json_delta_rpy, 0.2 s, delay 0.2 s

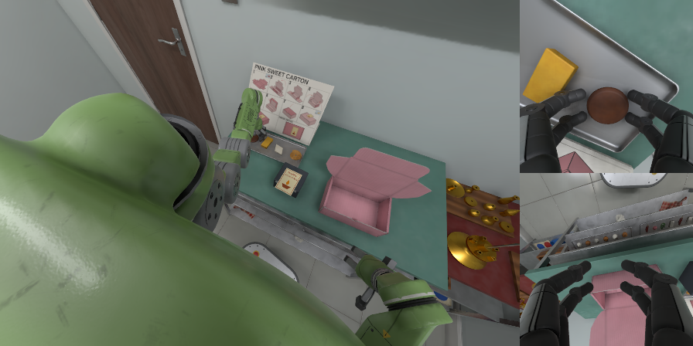R 305 -190 947, 37 0 -93, 0 100 0, 43, tips 19 -29 147, 18 30 147, -18 29 147, -18 -29 147. L 558 478 811, 0 0 -100, -68 74 0, 56, tips 19 36 139, 18 -36 139, -18 -36 139, -18 36 139. Base. Camera 84 44 1553, 38 31 -87, 64 -77 0

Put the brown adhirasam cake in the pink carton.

{"left": {"position": {"x": 0.4, "y": 0.2, "z": -2.4}, "grip": 0.37, "thumb": {"thumb_x": 0.0, "thumb_y": 0.4, "thumb_z": 0.2}, "index": {"index_x": 0.0, "index_y": -0.4, "index_z": -0.5}, "middle": {"middle_x": 0.0, "middle_y": -1.6, "middle_z": -0.2}, "ring": {"ring_x": 0.0, "ring_y": 1.0, "ring_z": -0.4}}}
